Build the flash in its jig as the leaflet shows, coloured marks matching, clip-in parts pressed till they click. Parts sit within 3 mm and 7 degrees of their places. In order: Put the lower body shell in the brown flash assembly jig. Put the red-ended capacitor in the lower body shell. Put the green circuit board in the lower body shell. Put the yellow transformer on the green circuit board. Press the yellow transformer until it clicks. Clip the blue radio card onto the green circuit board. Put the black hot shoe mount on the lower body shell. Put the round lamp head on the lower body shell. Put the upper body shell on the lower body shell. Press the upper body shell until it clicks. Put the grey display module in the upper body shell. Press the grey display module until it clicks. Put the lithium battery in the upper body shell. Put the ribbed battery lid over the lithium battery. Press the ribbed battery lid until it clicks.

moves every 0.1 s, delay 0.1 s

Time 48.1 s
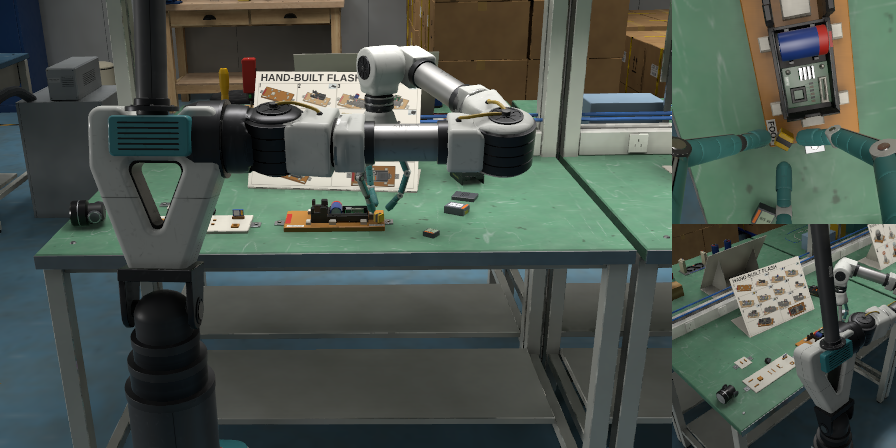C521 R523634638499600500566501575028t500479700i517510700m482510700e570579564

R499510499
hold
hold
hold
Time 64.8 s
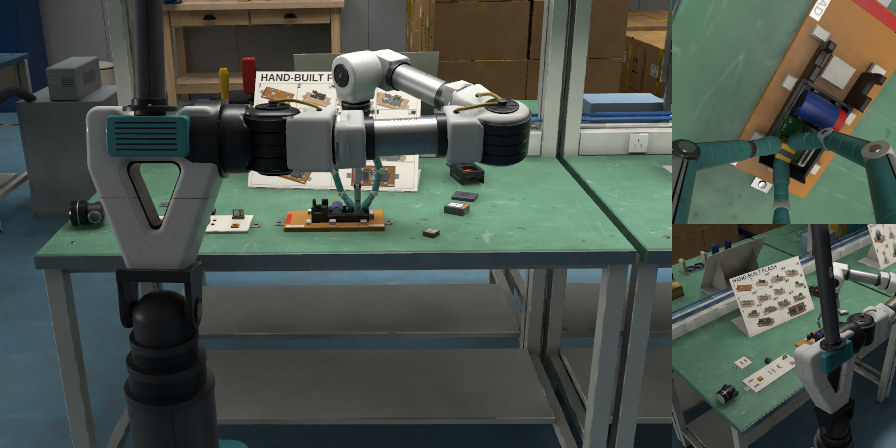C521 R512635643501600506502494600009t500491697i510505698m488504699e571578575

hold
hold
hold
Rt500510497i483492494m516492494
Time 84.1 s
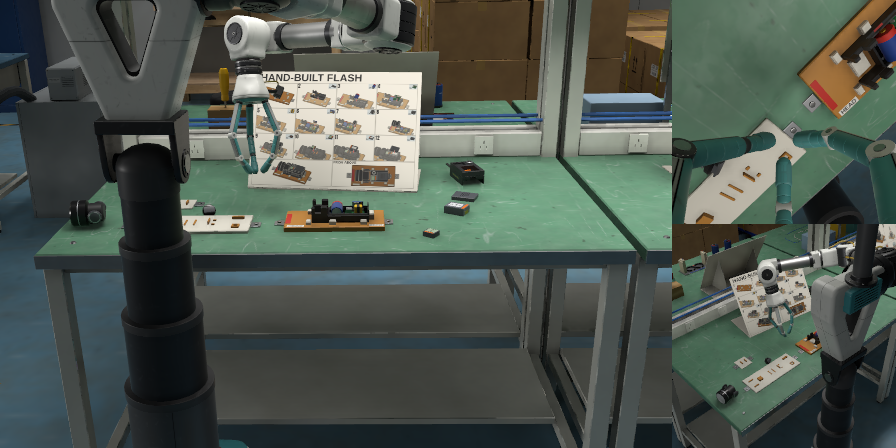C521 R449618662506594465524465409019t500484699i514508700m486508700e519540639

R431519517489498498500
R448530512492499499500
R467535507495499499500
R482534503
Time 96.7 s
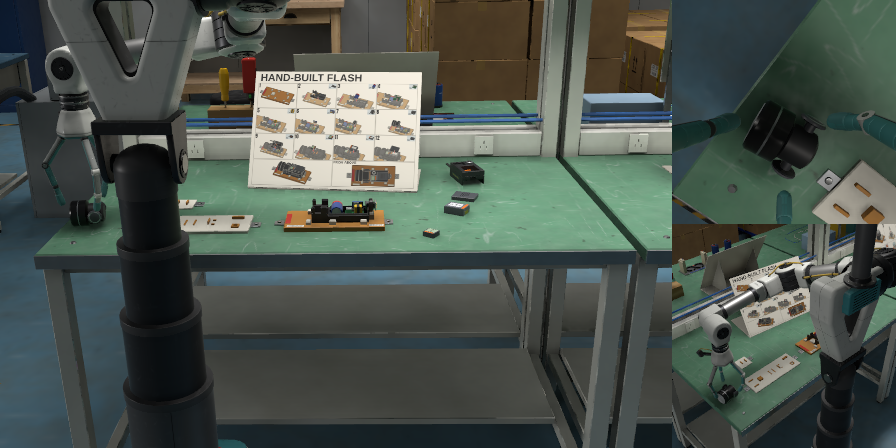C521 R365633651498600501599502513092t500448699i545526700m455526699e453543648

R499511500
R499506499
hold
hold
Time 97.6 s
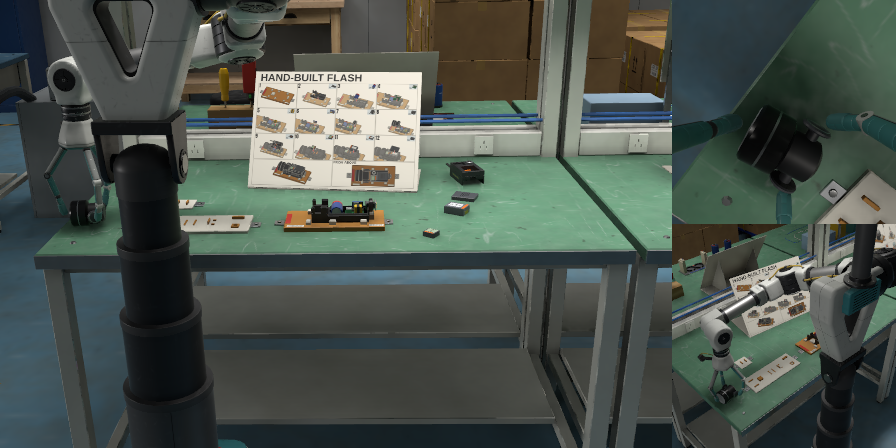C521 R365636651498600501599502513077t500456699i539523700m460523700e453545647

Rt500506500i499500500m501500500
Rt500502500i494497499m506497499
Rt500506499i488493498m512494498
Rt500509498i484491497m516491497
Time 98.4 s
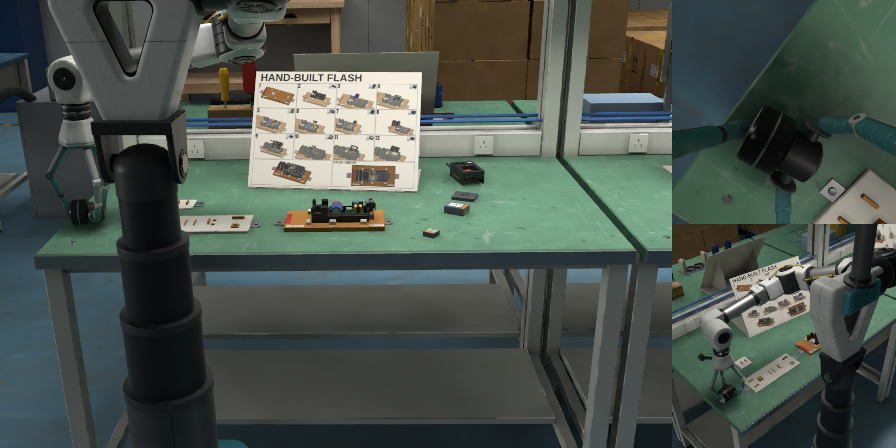C521 R365634651498600501599502513072t500460699i538521699m462521699e454543648

R533447497
R555454495500502500500
R573469494499502500500
R585485492499503499500
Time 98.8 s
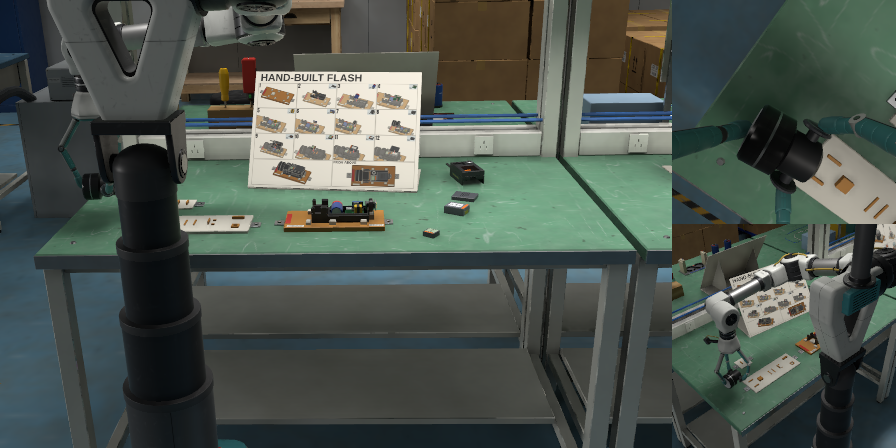C521 R380619651497600501599502511072t500460699i538521699m462521699e470535653

R589494492499504499500
R589498491499504499500
R589499491499504499500
R588499491499503498500i485494498m516494498
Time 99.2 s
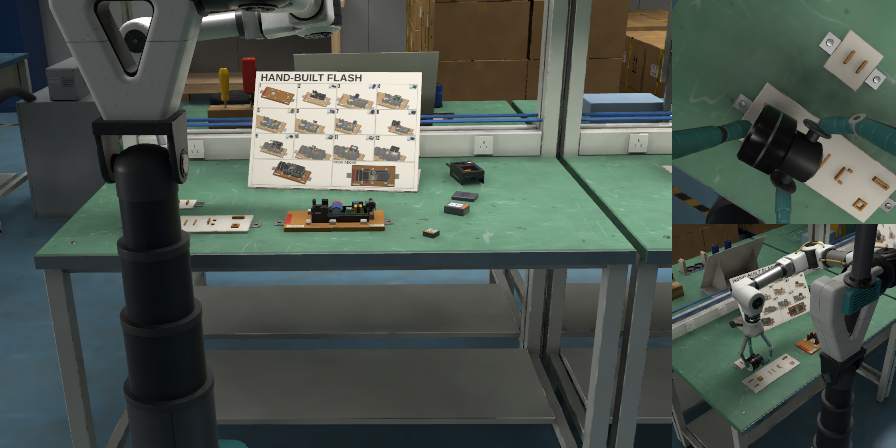C521 R414618650498600501600502507072t500461699i538521699m462521699e499533650

R588499492499503498500
R587499492499504498500
R587499492499504499500
R587499491499504499500
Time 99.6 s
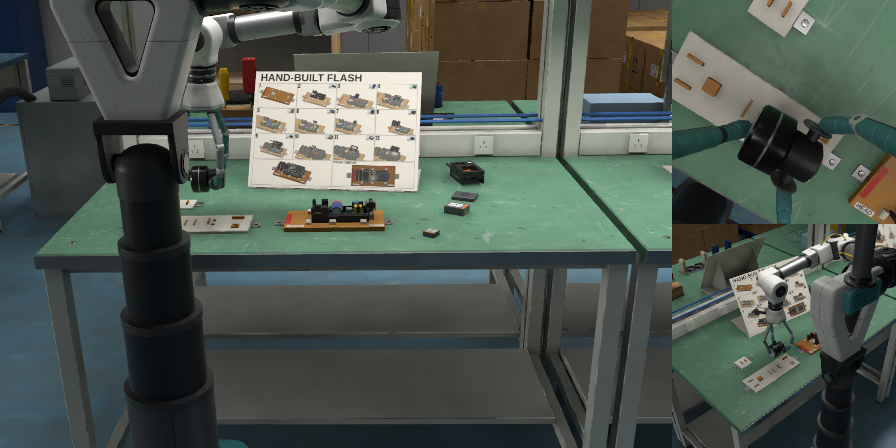C521 R443618649499600501600501502072t500461699i538522700m462522699e527529637

R587499491499503499500
R584500492499503499500
R579500492e551483435
R568503493499502499500
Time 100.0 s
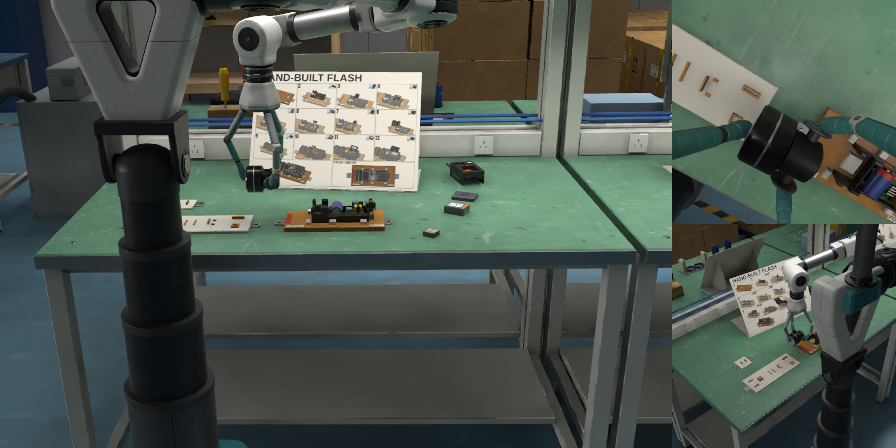C521 R468618648499600500600501499072t500461699i538522700m462522699e549524617

R557505494t500507499i484494497m517494497
R541510496
R528512497500501499500
R515510498
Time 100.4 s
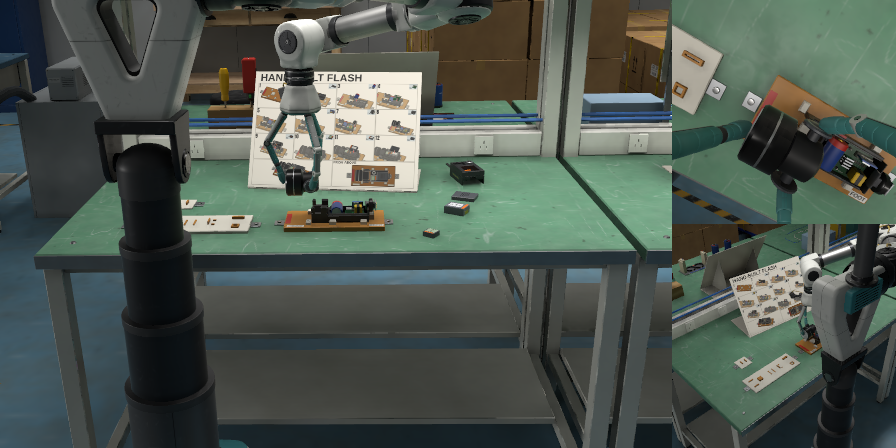C521 R485621647499600499600501498072t500461699i538522699m462522699e558522604

R506505499
hold
hold
hold
hold
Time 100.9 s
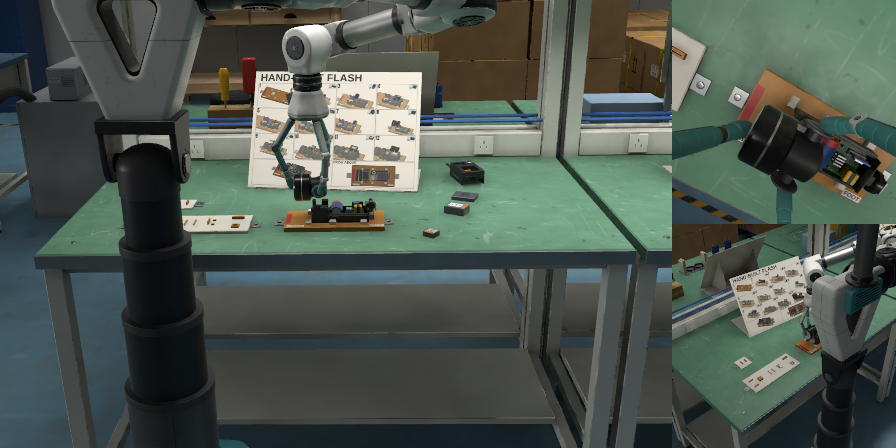C521 R487623647500600499600500498072t500461699i538522699m462522699e558522603

R498503499
R497508499i483495497
R497513499501501500500
R497515499
R498516499
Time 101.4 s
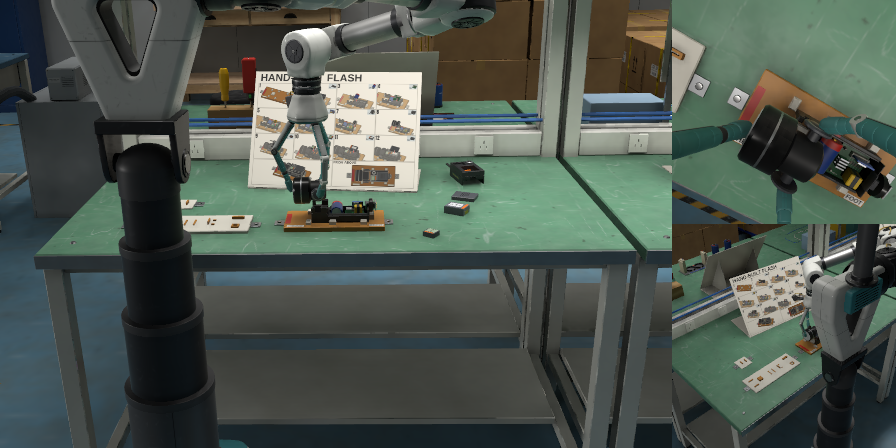C521 R486626647500600500600500497072t500461699i538522699m462522699e558524604

R498516498501500500500
R499513499
R499511499
R499508499
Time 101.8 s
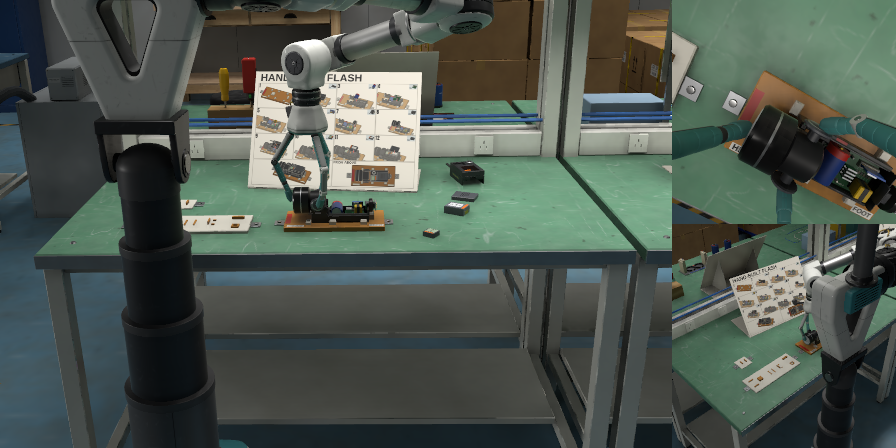C521 R486631647500600501600500497072t500461699i538522699m462522699e557526604

R499506499
hold
hold
hold
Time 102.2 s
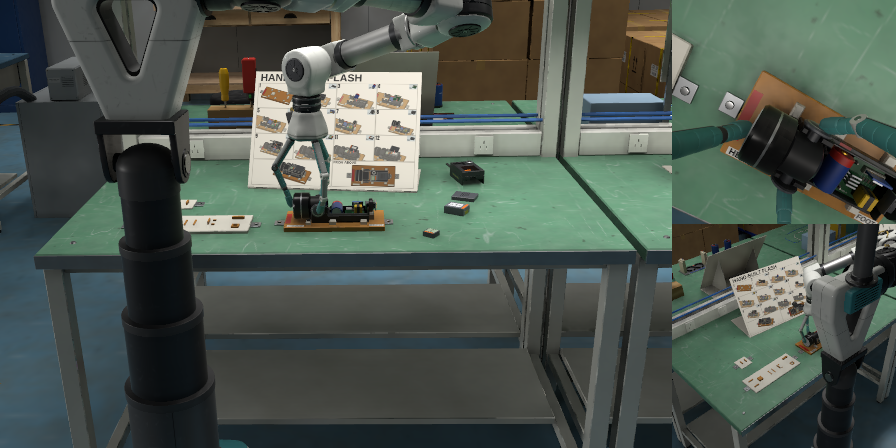C521 R486634647500600501600500497072t500461699i538522699m462522699e557527604

Rt500505499i488496498m512496498
Rt500502500i496499500m504499500
Rt500499500i501500500m499500500
Rt500498500i501501500m499500500
Rt500498500i501501500m499501500
Rt500498500i502501500m498501500
Rt500493500i504503500m495503500
Rt500491501i505503500m494504500
Ri503502500m497502500
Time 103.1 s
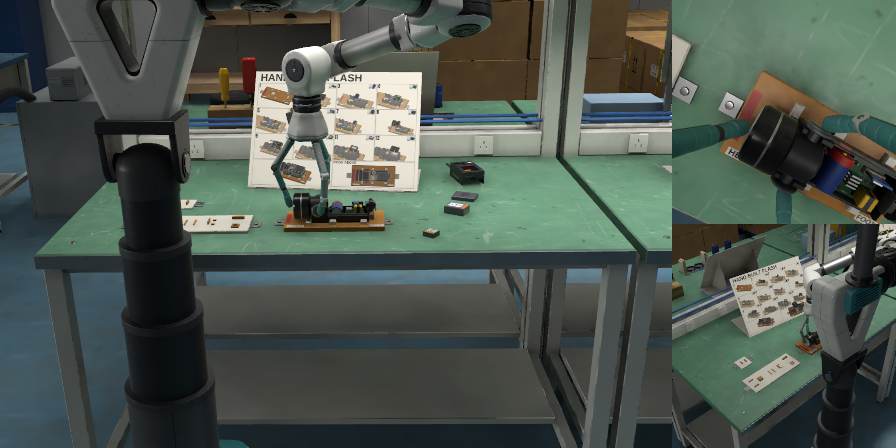C521 R486634647500600501600500497087t500452699i543525700m456526699e557527604

Rt500496500
R498498499
R499491499t500499500
R499482499
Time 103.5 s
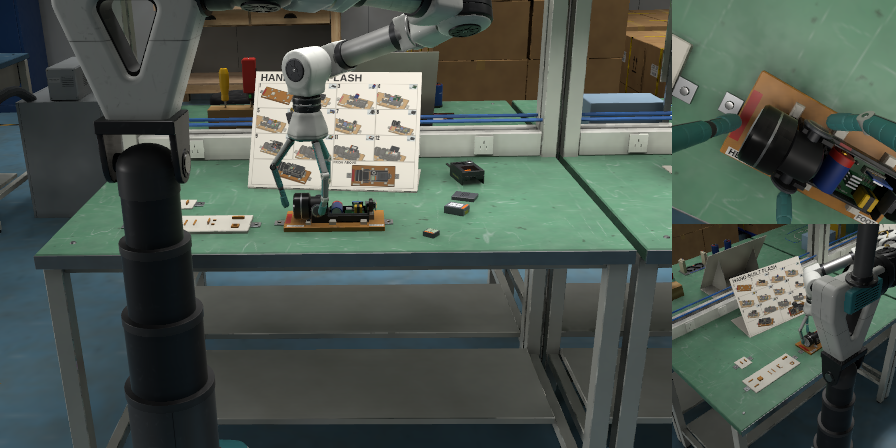C521 R486633647500600501600500497091t500448699i544526700m455526699e557527604

R499471499
R499464499e507483492
R499463499
R499467500
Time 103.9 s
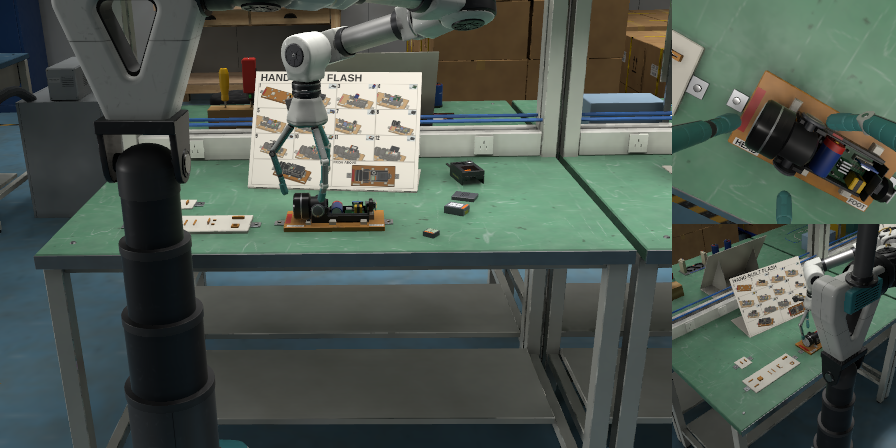C521 R486623647500600501600500497091t500448699i544526700m455526699e558522603

R498478499
hold
hold
hold
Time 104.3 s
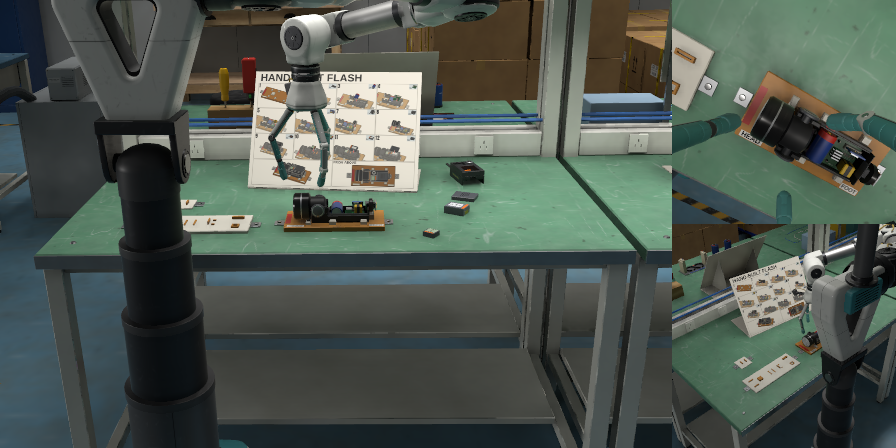C521 R486618647500600501600500497091t500448699i544526700m455526699e559520602

hold
B500498500
B501489500
B501476500
B502463500
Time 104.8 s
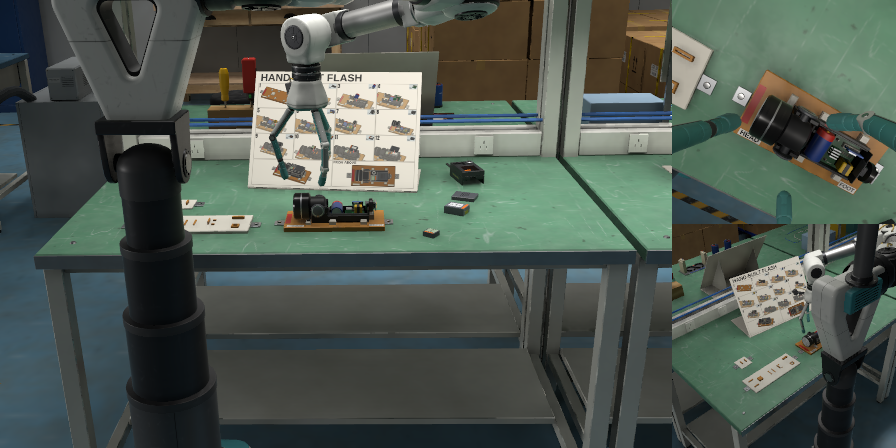C521 R490617647500600501600500497091t500448699i544526700m455526699e563520602

B502452500
B503444500
R504500499500500501500 B503440500
B503440499
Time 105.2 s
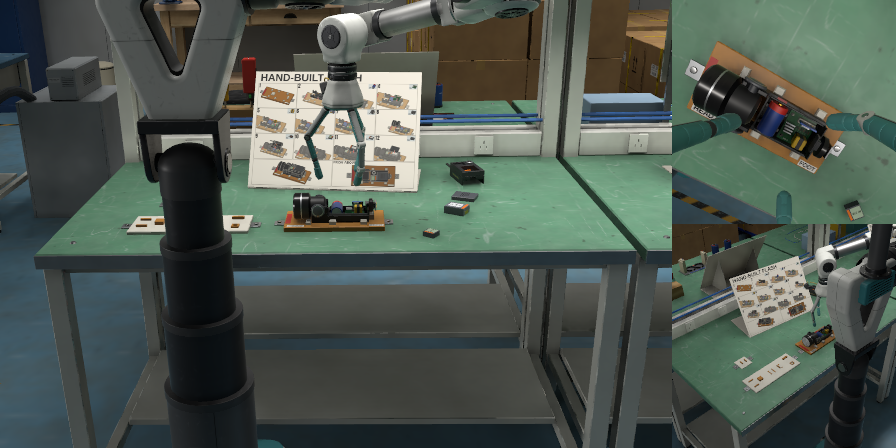C521 R512618646500600501600500497091t500448699i544526700m455526699e585520600

B503442499
B503446500
B503453500
B502463500
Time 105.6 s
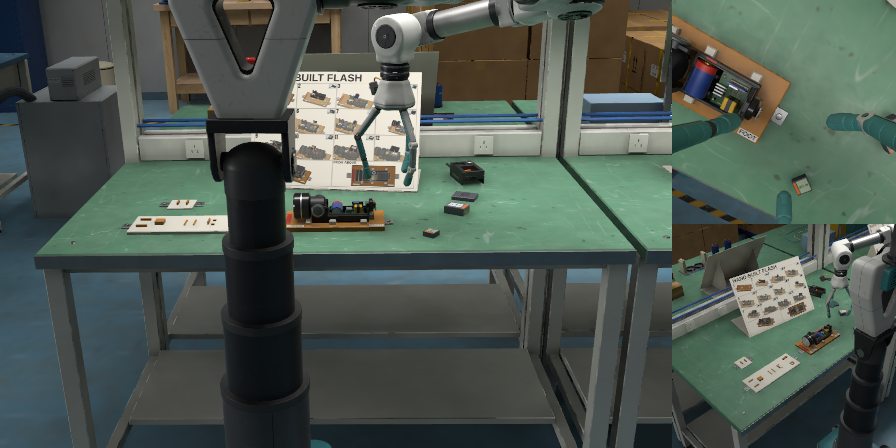C521 R536618646499600501600501497091t500448699i544526700m455526699e607520601

B501475500
B500488500
hold
hold
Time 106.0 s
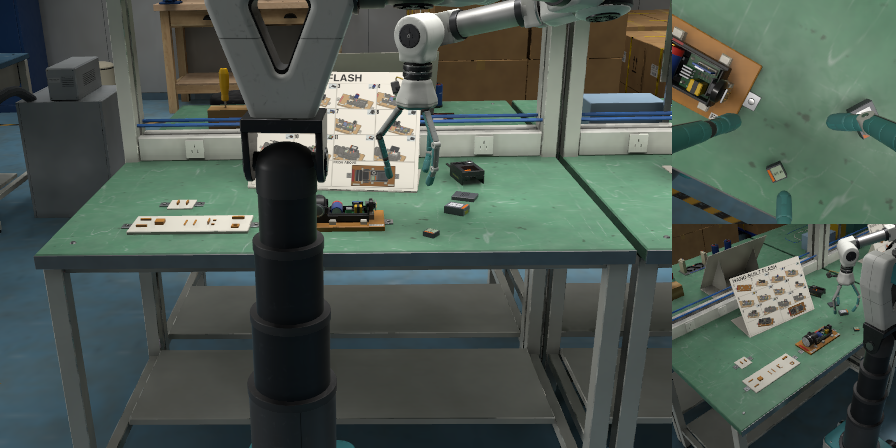C521 R542618645499600501600501497091t500448699i544526700m455526699e613520602

hold
hold
hold
hold
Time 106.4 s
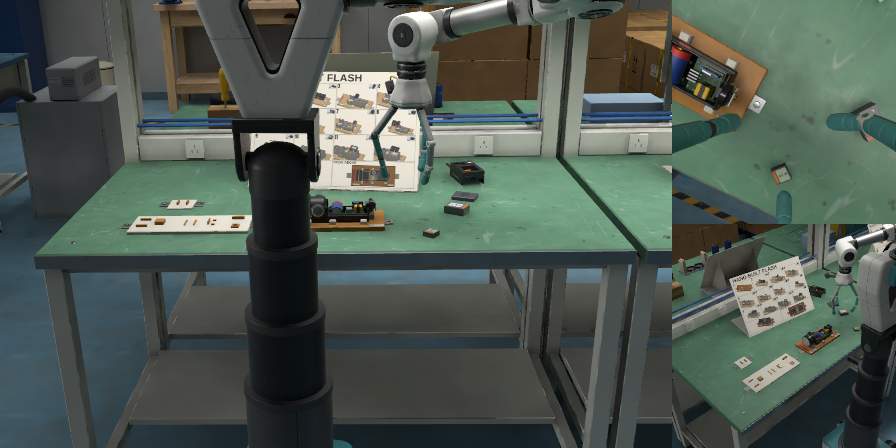C521 R540617645500600501600500497091t500448699i544526700m455526699e614520601

hold
hold
hold
hold
R509499502500505500500t500498500i502501500m499500500
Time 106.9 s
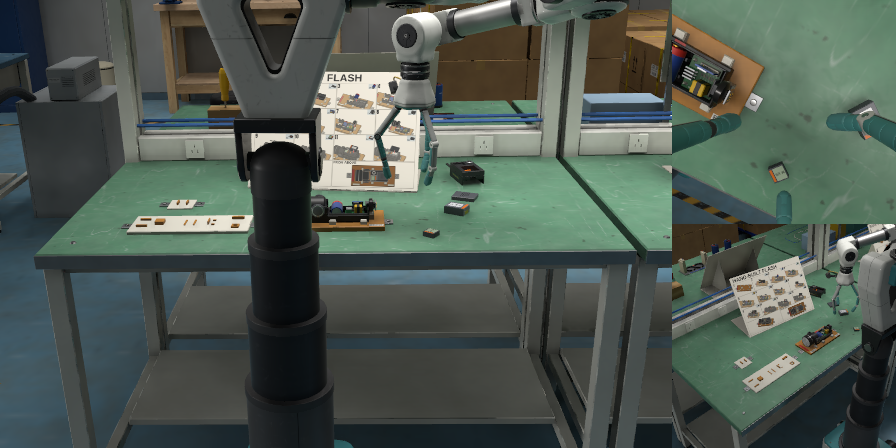C521 R541618645499600501600501497091t500448699i544526700m455526699e614520600

R522499505500512500500
R541499509500525500500
R555498513500537500500
R562498518500547500500
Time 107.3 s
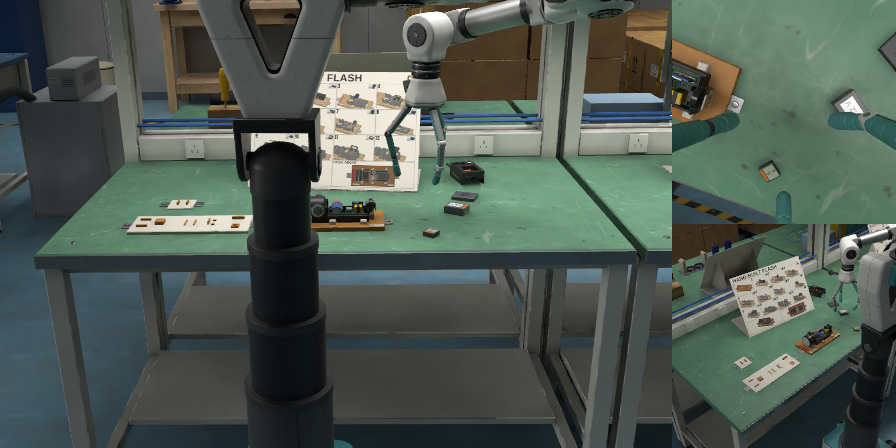C521 R552618649499600500597501475094t500447699i546527700m454526699e617519593

R562498522500554500500
R556499529500558500500
R548498537500560499500e499498504
R536498546500560499500
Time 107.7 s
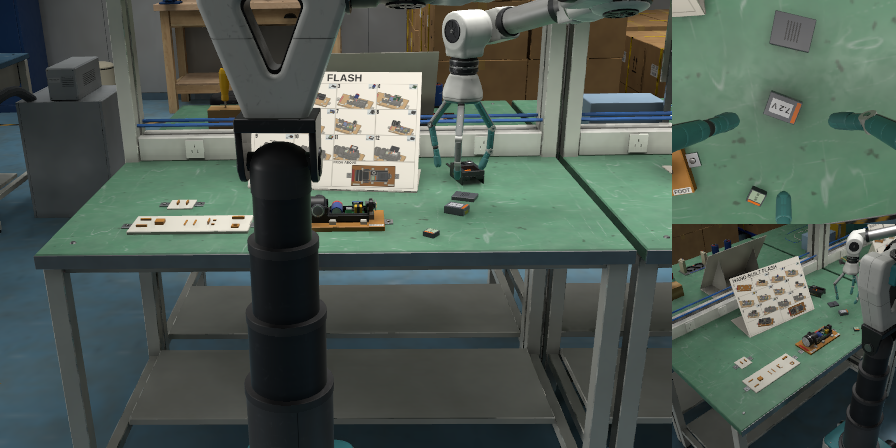C521 R571618658499600500562501422094t500447699i546527700m454526699e619518588

R525498552500560499500
R515498555500561499500
R508498557500562499500
R504498558500562499500
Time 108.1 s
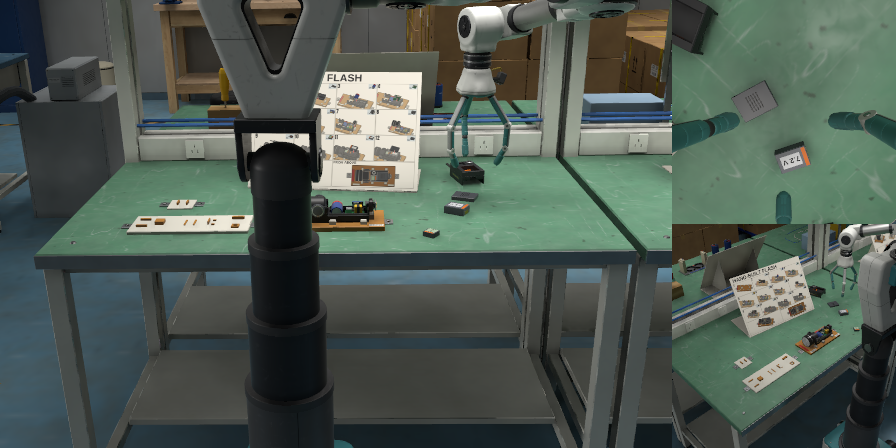C521 R578617679499600499488499401094t500447699i546527700m454526699e614520599

R502498560501561499500e476507546
R502499561501560499500e472506548
R502499563501559499500
R503503563501555499500
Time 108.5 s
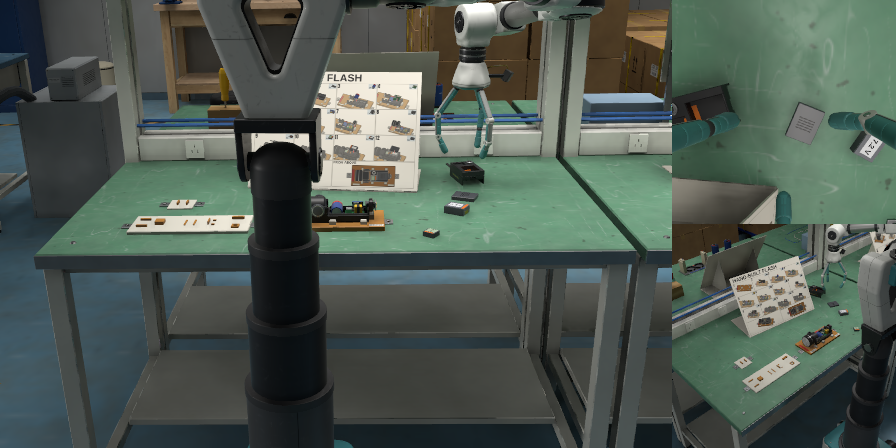C521 R578618700499600499427499431094t500447699i546527700m454526699e605522615

R503508561501550499500
R502517551501542499500
R501523540501533499500
R501527525501522499500
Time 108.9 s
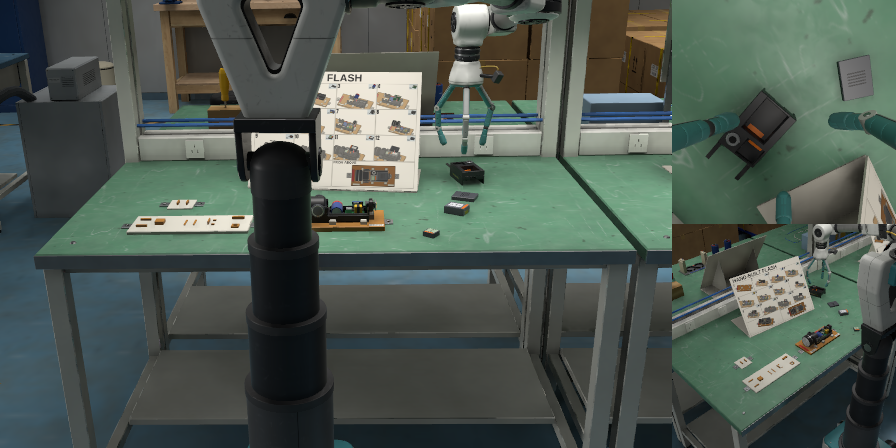C521 R579622716499600499405499469094t500446699i546527700m454526699e590527630

R500525513501512499500
R500517504501505499500
R499508500
hold
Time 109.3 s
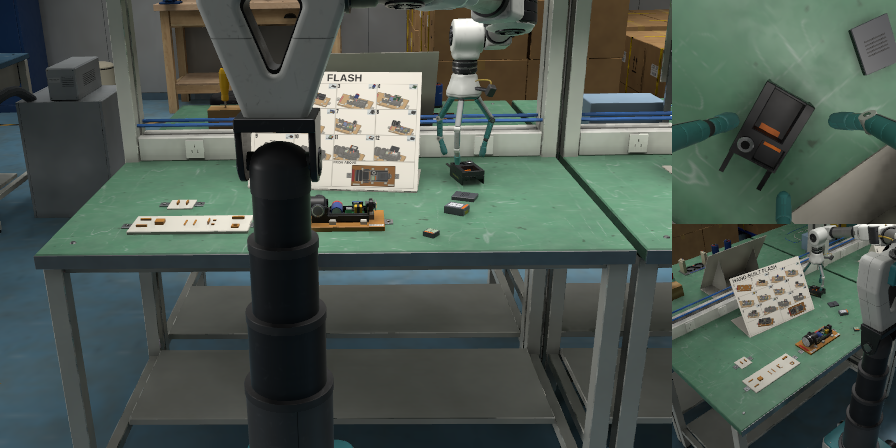C521 R579629720500600500402500479094t500446699i546527700m454526699e584531633

hold
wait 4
R499497498
hold
hold
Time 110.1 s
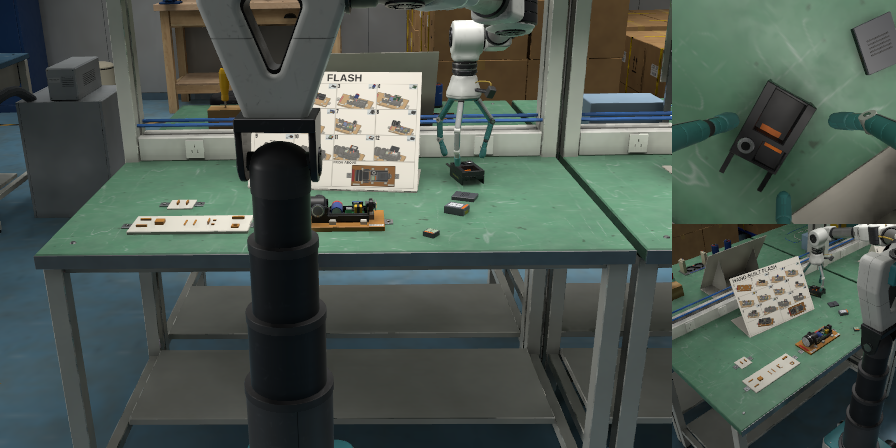C521 R579629720500600500402500479094t500446699i546527700m454526699e585531633

hold
R500505498500501500500
R501511498
R501518498
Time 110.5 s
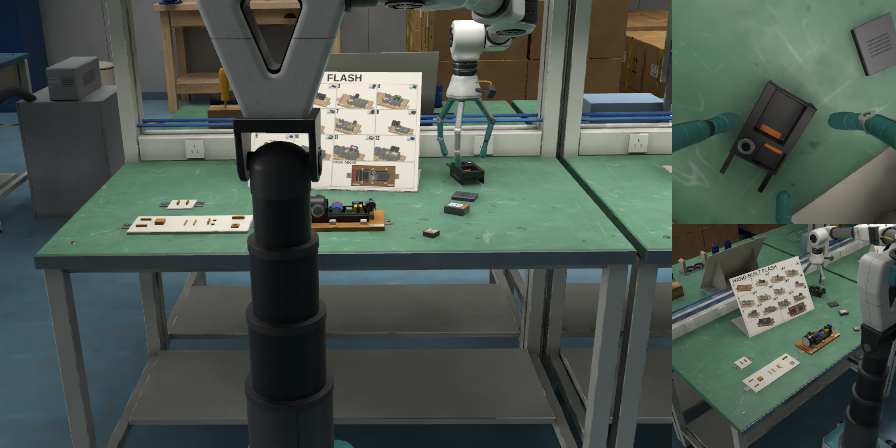C521 R579631719500600500402500480094t500446699i546527700m454526699e584532633

R500519498
R499517498
R499512498
R499506499
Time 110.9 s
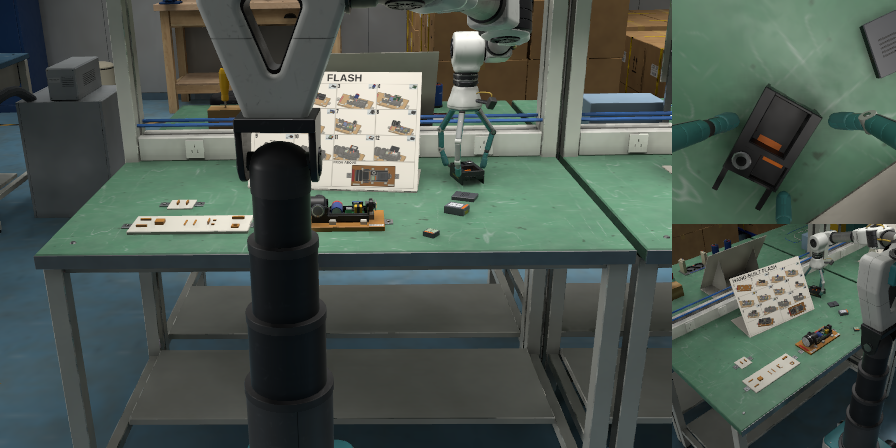C521 R580637719500600500402500480094t500446699i546527700m454526699e582535634

hold
hold
hold
Rt500503500i498498500m503499500
Rt500508500i493496500m507496500
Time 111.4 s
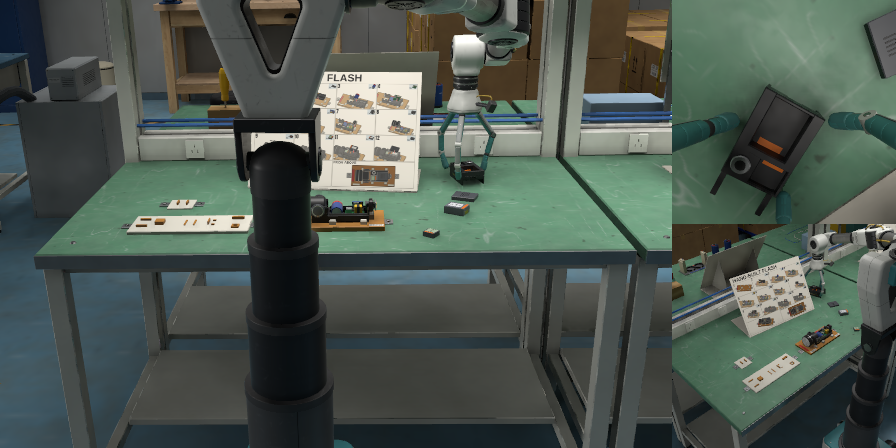C521 R580638719500600500402500480093t500447699i546526700m454526699e581536634

Rt500512500i490494500m511494500
Rt500511500i490494500m510495500
Rt500503499i496498499m504498499
Rt500508498i491494498m508493498
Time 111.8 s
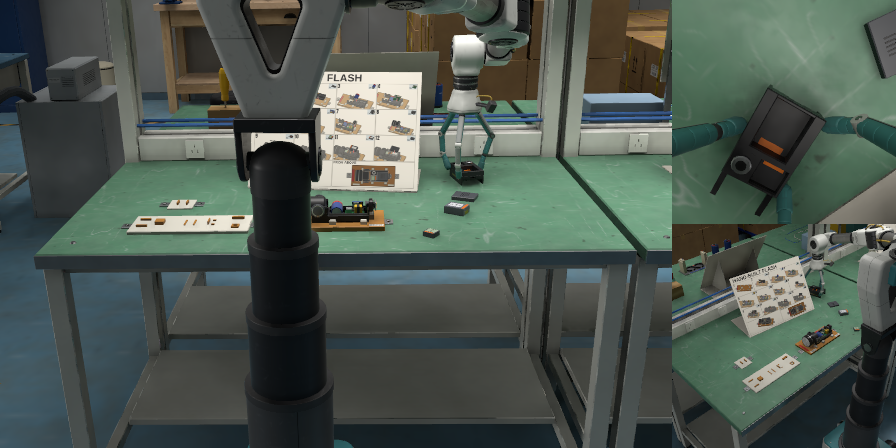C521 R580638719500600500402500480075t500455700i537523700m463523700e581536634

Rt500513498i486490497m513489497
Ri488490498
R499496498t500519497i490489498m514487497
R499487498t500519498i495490499m511486498
